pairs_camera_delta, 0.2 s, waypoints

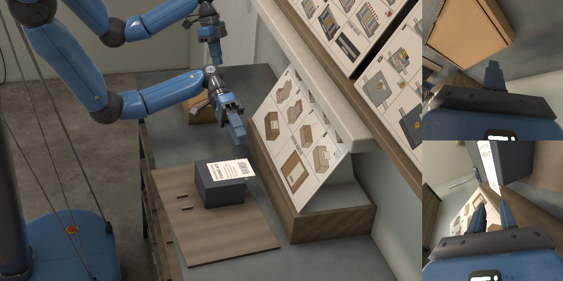R 79 -8 1724, 36 80 -49, -6 54 84, 30. L 21 -261 2064, 19 93 31, 60 -36 71, 0. Base. Camera 1124, 3 -81 -59

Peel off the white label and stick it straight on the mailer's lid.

R: position x=+5 y=+29 z=+1 rotation rx=-11.2 ry=+1.4 rz=-1.7 | L: position x=+0 y=+0 z=+0 | base forward=+0 left=+0 turn_left=+0.0
